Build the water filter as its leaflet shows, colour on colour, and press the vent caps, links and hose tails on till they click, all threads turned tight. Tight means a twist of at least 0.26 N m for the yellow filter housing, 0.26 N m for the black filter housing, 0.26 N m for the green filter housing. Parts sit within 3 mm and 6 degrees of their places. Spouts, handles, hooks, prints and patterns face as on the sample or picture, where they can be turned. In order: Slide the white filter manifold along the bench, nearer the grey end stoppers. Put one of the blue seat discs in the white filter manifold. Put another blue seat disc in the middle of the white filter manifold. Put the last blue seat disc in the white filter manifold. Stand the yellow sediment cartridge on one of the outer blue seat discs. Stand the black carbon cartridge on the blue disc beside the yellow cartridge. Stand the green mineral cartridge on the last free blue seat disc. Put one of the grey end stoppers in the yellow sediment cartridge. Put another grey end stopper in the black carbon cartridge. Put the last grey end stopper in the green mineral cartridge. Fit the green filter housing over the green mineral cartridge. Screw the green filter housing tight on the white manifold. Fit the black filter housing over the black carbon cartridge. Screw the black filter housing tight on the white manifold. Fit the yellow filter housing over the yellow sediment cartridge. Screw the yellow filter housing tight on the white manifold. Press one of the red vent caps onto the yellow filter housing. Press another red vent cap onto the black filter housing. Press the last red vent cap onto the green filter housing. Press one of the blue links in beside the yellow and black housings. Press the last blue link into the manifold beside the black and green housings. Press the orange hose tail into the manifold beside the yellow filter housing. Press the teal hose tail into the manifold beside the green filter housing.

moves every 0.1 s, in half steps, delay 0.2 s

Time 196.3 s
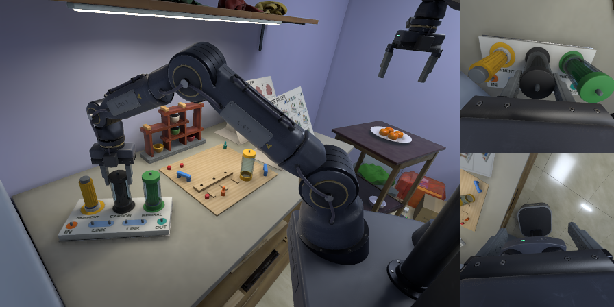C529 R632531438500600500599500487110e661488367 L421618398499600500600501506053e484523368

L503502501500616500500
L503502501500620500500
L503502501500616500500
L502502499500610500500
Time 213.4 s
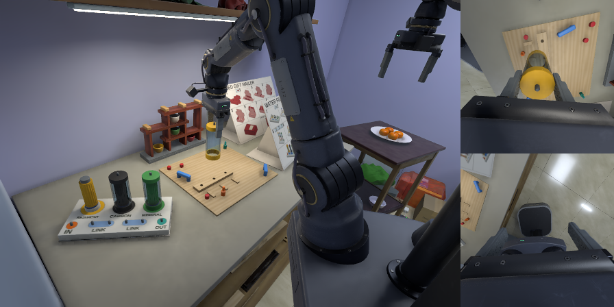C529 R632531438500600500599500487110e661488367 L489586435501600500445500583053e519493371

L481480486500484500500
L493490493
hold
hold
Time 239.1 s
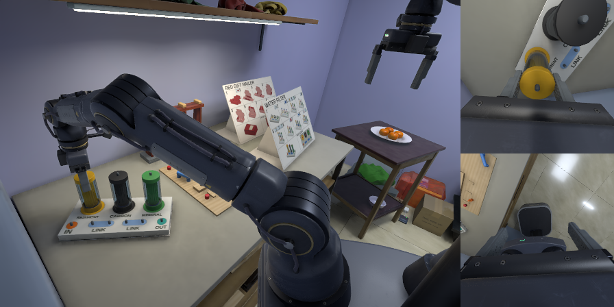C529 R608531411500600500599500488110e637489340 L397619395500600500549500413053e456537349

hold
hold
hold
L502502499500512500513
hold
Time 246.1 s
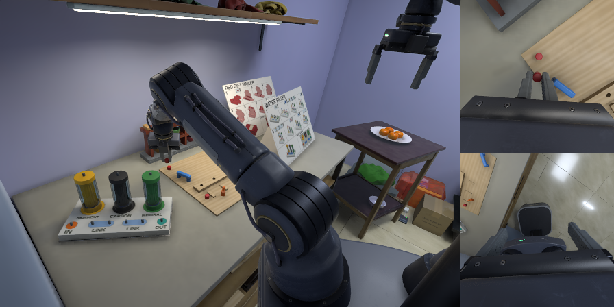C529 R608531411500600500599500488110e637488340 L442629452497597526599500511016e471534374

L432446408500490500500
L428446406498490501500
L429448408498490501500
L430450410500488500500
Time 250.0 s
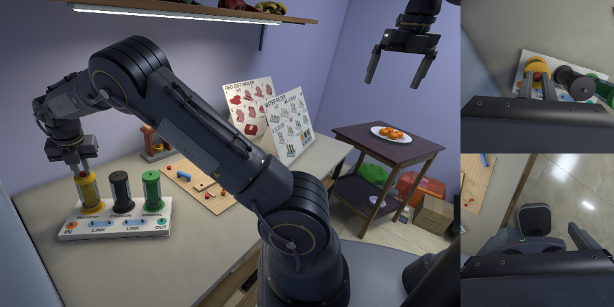C529 R608531411500600500599500488110e637489340 L397609395491597524594500534016e463521342

hold
hold
hold
hold
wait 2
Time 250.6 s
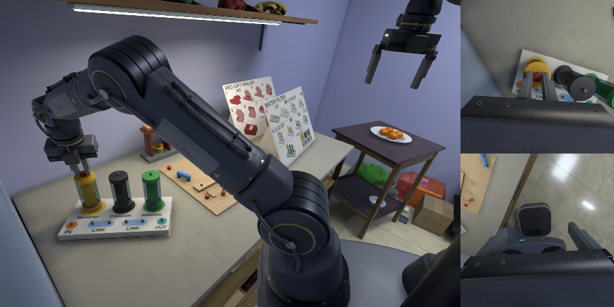C529 R608531411500600500599500488110e637488340 L397609395492597524594500534016e463521342

hold
hold
L502490496
L503472498
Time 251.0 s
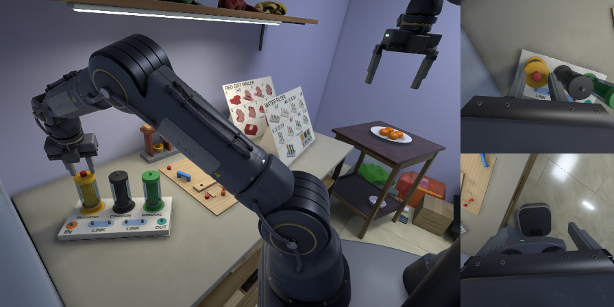C529 R608531411500600500599500488110e637488340 L397608396492597525594499534039e463521342

L509458506e508488497
L518458519e511486502
L528472539e513488513
L542490559e512492526
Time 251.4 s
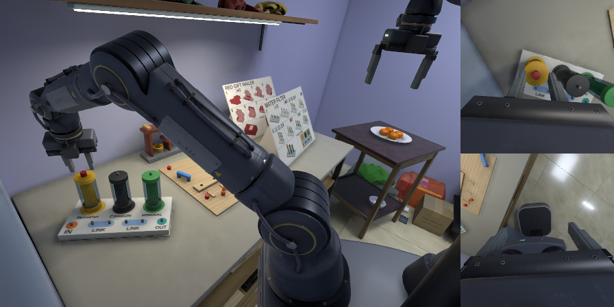C529 R608531411500600500599500488110e637489340 L398603397492597525594499534039e465518342

L555514576e510500537
L565532591e509510547
L570548598e506520556
L570558598498500501500e505528562
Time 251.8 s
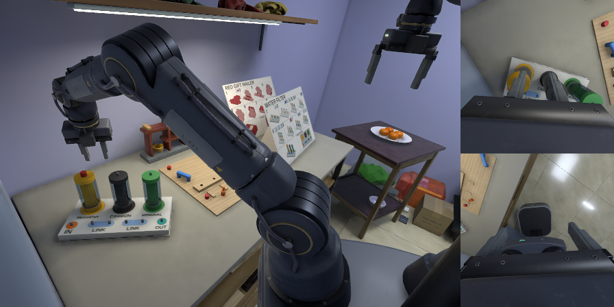C529 R608531411500600500599500488110e637488340 L405602408492597525594499534039e467517346

L568562594
L568564592
L566564593
L568568594
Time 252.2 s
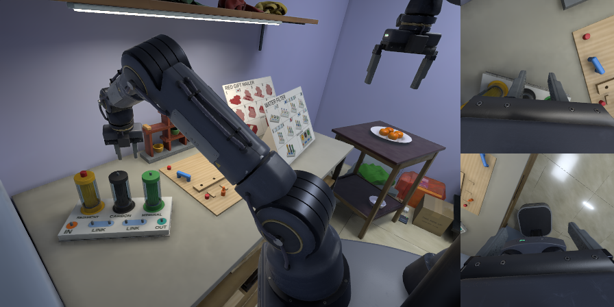C529 R608531411500600500599500488110e637488340 L420614429492597524594500534039e468522359

L564566589
L559558581
L551548569
L543540558
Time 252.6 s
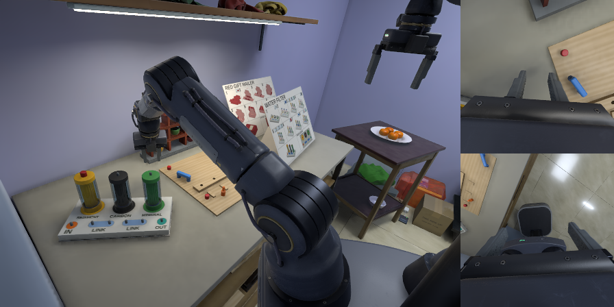C529 R608531411500600500599500488110e637488340 L433628448492597524594500534039e471533374

L532528541
L519518526
L512508514
hold
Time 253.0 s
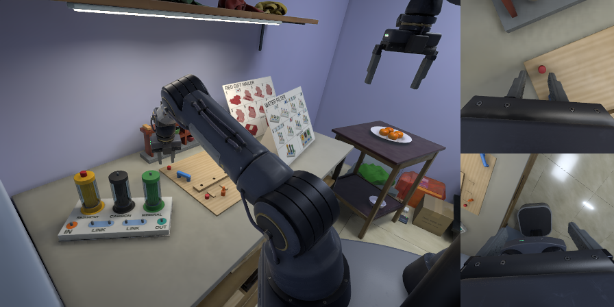C529 R608531411500600500599500488110e637488340 L443638462491597524594500534039e476544385

L503498501
hold
hold
L501504497
L501514497501500502500
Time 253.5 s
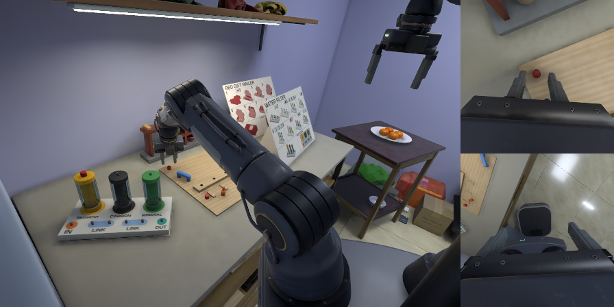C529 R608531411500600500599500488110e637488340 L444639464491597524594500534039e477545386

L501524497
L502528499
L501524497
L501514497
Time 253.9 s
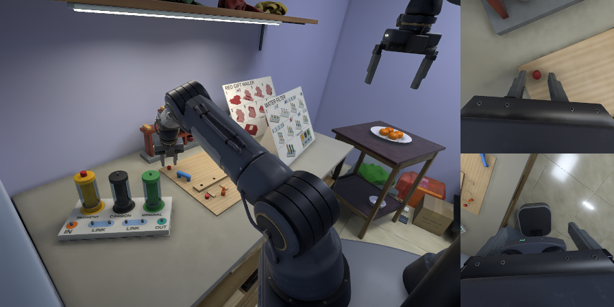C529 R608531411500600500599500488110e637488340 L443642463491597524594500534039e477547386

hold
hold
hold
L502498499
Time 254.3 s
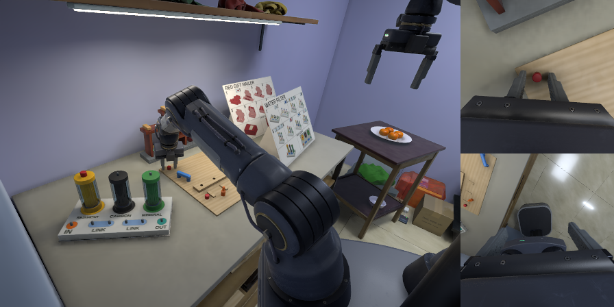C529 R608531411500600500599500488110e637488340 L443646463491597524594500534039e476549387

L502498499502500499469
hold
hold
hold
hold
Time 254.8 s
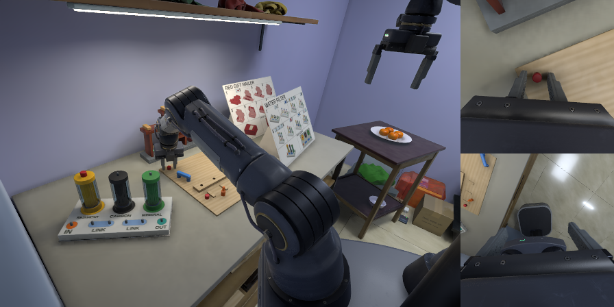C529 R608531411500600500599500488110e637488340 L443646464491597525594500534029e476549387

hold
L501494497
L500482493
L498466487
L489448466
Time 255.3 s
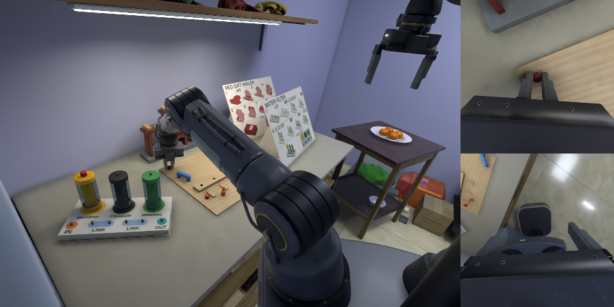C529 R608531411500600500599500488110e637488340 L443645463491597525594500534015e476548386

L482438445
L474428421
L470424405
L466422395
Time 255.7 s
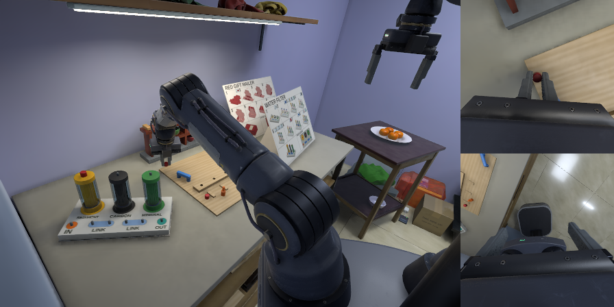C529 R608531411500600500599500488110e637488340 L441637457491596525594500534015e474539381

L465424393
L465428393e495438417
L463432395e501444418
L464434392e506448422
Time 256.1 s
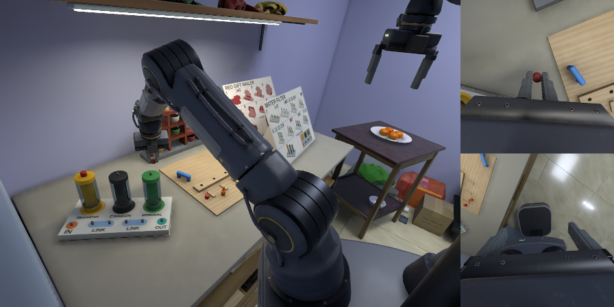C529 R608531411500600500599500488110e637488340 L434621437491596525594500534015e472521365

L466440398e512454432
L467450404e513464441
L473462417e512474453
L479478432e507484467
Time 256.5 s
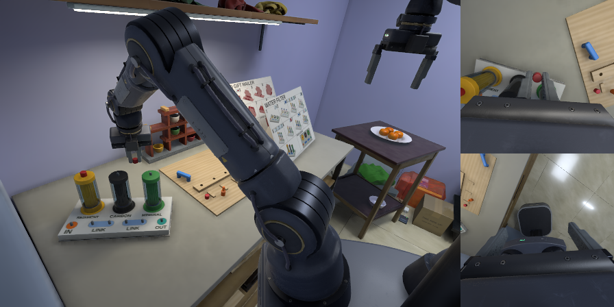C529 R608531411500600500599500488110e637488340 L426608415491596525594500534016e474510348

L483492446
L489508466
L496514483
L500510493
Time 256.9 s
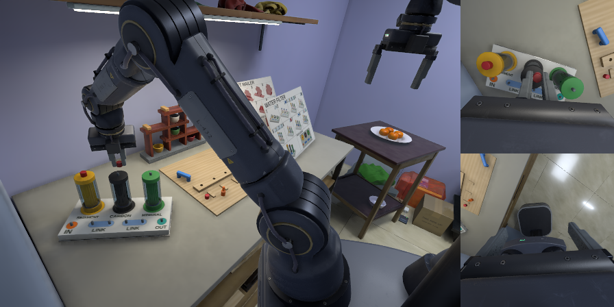C529 R608531411500600500599500488110e637488340 L421603401491596525594500534015e476506340

hold
hold
hold
L502500496498500501500
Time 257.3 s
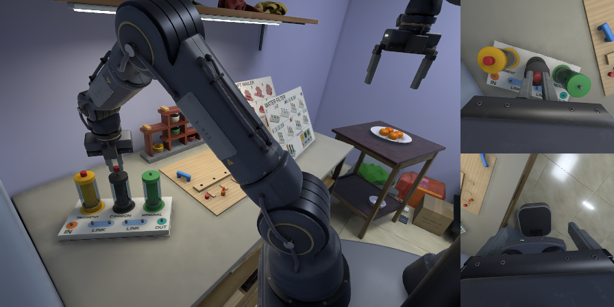C529 R608531411500600500599500488110e637488340 L420605399491596525594500534015e475506340

L502504496
L503510498
L503514498
L502518499
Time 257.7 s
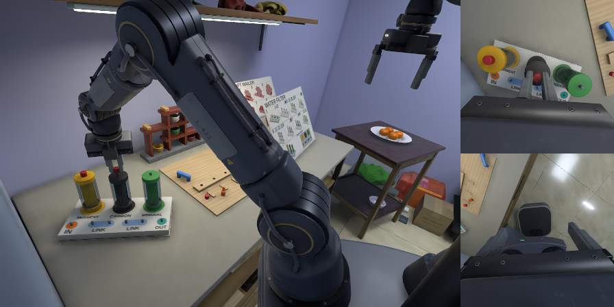C529 R608531411500600500599500488110e637488340 L420606398491597524594500534015e475506340

L502522499
L502532499
L503542498
L502548496
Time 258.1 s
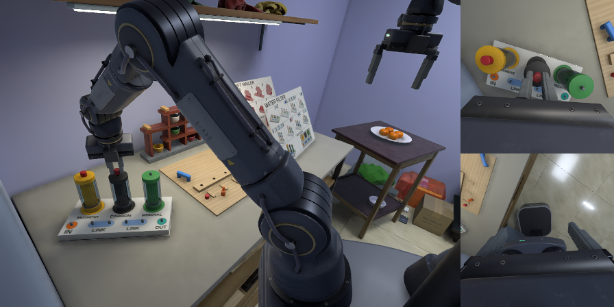C529 R608531411500600500599500488110e637488341 L421607398490596525594501534015e474507340

L499500498500500500500
hold
hold
hold
hold
